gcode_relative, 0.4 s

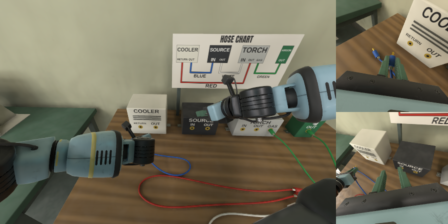R 515 -291 1079, 76 16 -63, 20 -98 0, 32. L 593 -12 929, 78 13 -61, 17 -99 0, 16. Base. Head -19 37. Camera 160 -28 1395, 76 -25 -60, -32 -95 0

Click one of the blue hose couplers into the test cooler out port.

T2 G91 G1 X-10.0 Y-45.4 Z-0.6 A-0.2 B0.0 C-15.5 S0.1
